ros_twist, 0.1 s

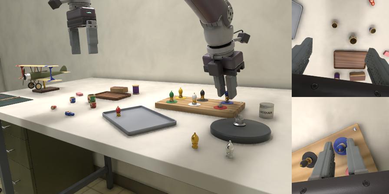R 721 -133 50, 38 3 -92, -9 -99 -7, 24. L 485 234 188, 0 0 -100, 0 100 0, 94. Camera 103 -427 188, 68 70 -21, 71 -71 -4

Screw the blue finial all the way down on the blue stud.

right_twist: {linear: {x: -0.003, y: -0.003, z: -0.001}, angular: {x: 0.03, y: 0.00, z: -0.11}}
right_gripper: {position: 0.024}
left_twist: {linear: {x: 0.000, y: 0.000, z: 0.000}, angular: {x: 0.00, y: 0.00, z: 0.00}}
left_gripper: {position: 0.094}
